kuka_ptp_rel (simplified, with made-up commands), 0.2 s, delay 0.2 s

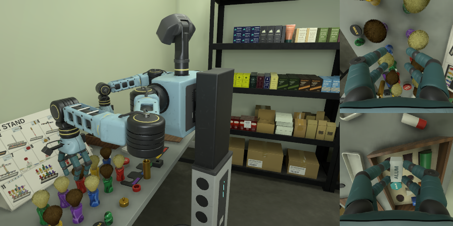R joints 93 0 -99 67 -84 83 -113, 494 59 103, 0 0 -100, 100 -2 0, 21, tips 19 -18 130, 19 19 131, -19 18 131, -19 -19 130. L joints 92 136 -88 140 -88 94 3, 197 458 141, 0 -1 -100, 100 -1 0, 36, tips 19 26 131, 19 -26 131, -19 -26 131, -19 26 131. Torso joints 699. Base. Camera -431 836 553, 52 -80 -30, -84 -54 -1

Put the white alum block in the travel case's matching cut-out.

R: PTP_REL {A1 -0.01, A2 -0.57, A3 -0.03, A4 -0.55, A5 0.00, A6 0.13, A7 0.02}
R: GRIP(5.8)
L: PTP_REL {A1 -0.02, A2 0.09, A3 -0.27, A4 -0.49, A5 -0.10, A6 -0.20, A7 -0.57}
L: GRIP(36.1)
SET_base({forward 19.2, left -38.9, turn_left 4.03})
